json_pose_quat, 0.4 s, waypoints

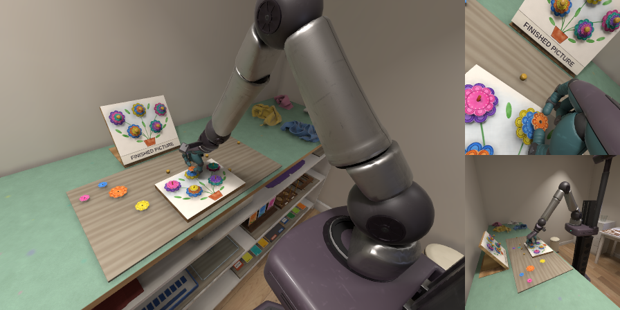R 582 142 53, 0 -1 -100, 97 23 0, 13, tips 18 27 107, 17 65 108, 6 45 63, -10 43 56, -22 42 51. Base. Camera -3 366 542, 69 -47 -56, -51 -86 9
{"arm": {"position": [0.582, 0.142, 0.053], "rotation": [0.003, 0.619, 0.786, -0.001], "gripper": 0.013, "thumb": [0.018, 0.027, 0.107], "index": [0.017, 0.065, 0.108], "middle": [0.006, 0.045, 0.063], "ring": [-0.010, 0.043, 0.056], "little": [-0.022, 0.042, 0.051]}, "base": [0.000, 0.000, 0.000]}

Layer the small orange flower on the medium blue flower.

{"arm": {"position": [0.582, 0.142, 0.043], "rotation": [0.003, 0.618, 0.786, -0.001], "gripper": 0.000, "thumb": [0.017, 0.031, 0.105], "index": [0.018, 0.059, 0.106], "middle": [0.006, 0.044, 0.063], "little": [-0.021, 0.041, 0.051]}, "base": [0.000, 0.001, 0.000]}
